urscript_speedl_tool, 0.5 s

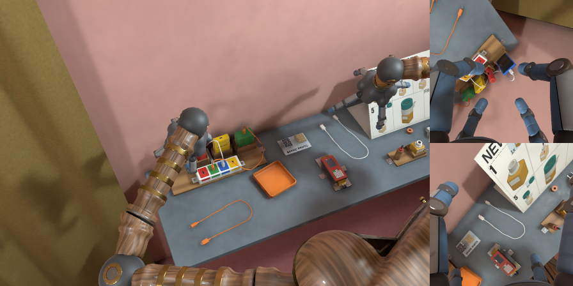R 499 1169 1065, 6 91 42, 28 39 -88, 195, tips 0 -110 179, 145 0 158, 0 109 179, -144 0 159. L -170 1087 800, -23 90 36, -92 -8 -39, 90, tips 0 55 178, 55 0 179, 0 -55 178, -55 0 179. Base. Camera 1425, -5 80 60, 100 6 0

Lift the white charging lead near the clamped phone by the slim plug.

speedl(in_tool([-0.011, 0.006, 0.014, -0.04, -0.01, 0.14]), a=5) # right
rq_move(32) # right
set_thumb([0.000, 0.032, 0.000]) # right
set_index([0.000, 0.000, 0.000]) # right
set_middle([0.000, -0.029, 0.002]) # right
set_ring([0.000, 0.000, 0.000]) # right
speedl(in_tool([0.006, -0.031, 0.006, 0.03, 0.02, 0.02]), a=5) # left
rq_move(137) # left
set_thumb([0.000, 0.000, 0.000]) # left
set_index([0.000, 0.000, 0.000]) # left
set_middle([0.000, 0.000, 0.000]) # left
set_ring([0.000, 0.000, 0.000]) # left
set_base([0.000, 0.000, 0.000])
